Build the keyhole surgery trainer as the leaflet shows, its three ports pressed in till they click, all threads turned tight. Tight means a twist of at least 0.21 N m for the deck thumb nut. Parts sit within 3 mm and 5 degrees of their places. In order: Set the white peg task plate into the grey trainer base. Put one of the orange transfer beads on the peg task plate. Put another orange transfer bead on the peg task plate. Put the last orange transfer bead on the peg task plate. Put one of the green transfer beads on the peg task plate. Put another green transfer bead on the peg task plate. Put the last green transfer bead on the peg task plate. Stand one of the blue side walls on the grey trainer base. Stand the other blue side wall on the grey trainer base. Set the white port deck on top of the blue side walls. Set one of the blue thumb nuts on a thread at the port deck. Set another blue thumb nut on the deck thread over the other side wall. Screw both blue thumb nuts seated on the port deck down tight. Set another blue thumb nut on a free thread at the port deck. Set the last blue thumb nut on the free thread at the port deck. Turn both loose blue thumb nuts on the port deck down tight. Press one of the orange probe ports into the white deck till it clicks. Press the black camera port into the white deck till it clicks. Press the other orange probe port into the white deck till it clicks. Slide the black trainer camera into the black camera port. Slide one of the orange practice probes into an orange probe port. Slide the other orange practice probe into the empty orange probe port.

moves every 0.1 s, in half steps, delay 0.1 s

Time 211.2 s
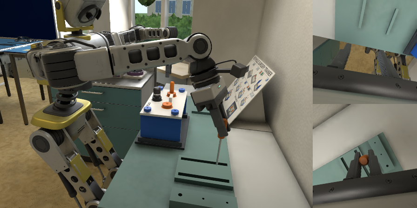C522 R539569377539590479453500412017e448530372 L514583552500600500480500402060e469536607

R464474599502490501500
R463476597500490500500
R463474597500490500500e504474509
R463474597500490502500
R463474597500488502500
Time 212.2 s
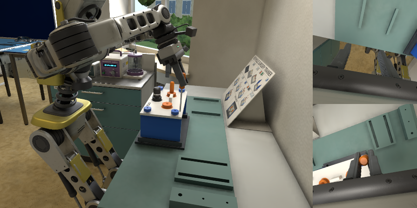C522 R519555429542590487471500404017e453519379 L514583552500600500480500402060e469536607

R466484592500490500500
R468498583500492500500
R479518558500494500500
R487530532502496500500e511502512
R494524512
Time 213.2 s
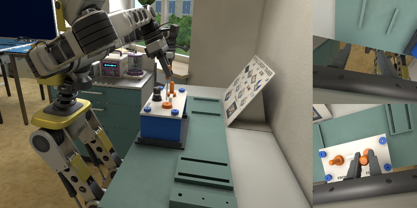C522 R510556452543590491479500402017e461514390 L514583552500600500480500402060e469536607

R501522498
R500526500
R500538500
R500550500
R498556500
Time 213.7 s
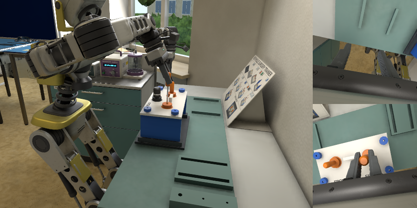C522 R510565452543590491479500402017e462518389 L514583552500600500480500402060e469536607

R498554500
R498554500
R498552500
R498540500
R500524500
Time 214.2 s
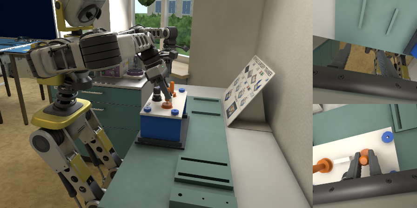C522 R510579452543590491479500402017e464525388 L514583552500600500480500402060e469536607

R500510500
hold
hold
R498500500500500502514
hold
hold
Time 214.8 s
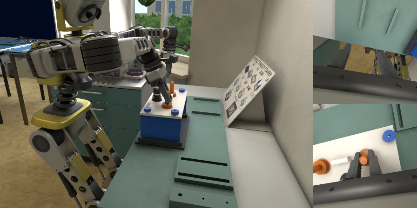C522 R510580452542590491480500402031e465526388 L514583552500600500480500402060e469536607

hold
R502488500
R500470500
R498446499
R495424495
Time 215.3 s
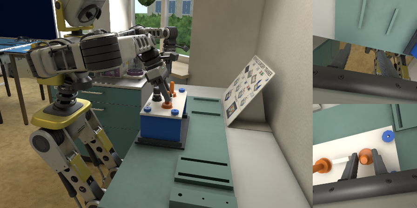C522 R510577452542590492480500402031e464524388 L514583552500600500480500402060e469536607

R480422486498500500540e475456489
R459442473
R439464461
R427478449500500500500
R429488453
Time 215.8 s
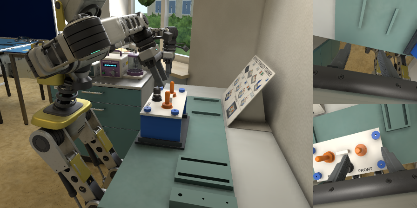C522 R502561447542590491480500402071e456516383 L514583552500600500480500402060e469536607

R444494464500500500500
R466496477
hold
R498500499
hold
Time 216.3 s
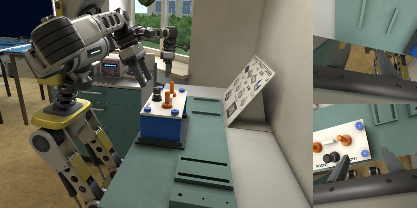C522 R490559439543590491480500402071e446517374 L514583552500600500480500402060e469536607

hold
hold
hold
hold
hold
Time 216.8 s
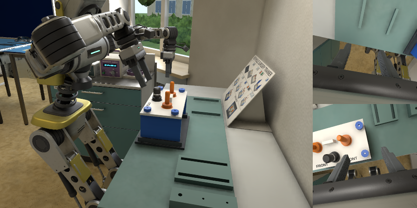C522 R490559439543590491480500402071e446517375 L514583552500600500480500402060e469536607

hold
hold
hold
hold
hold
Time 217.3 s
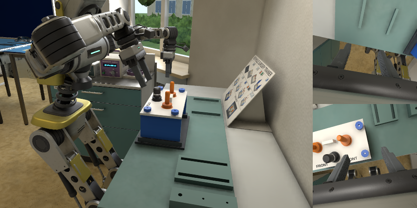C522 R490559439543590491480500402071e446517375 L514583552500600500480500402060e469536607

done
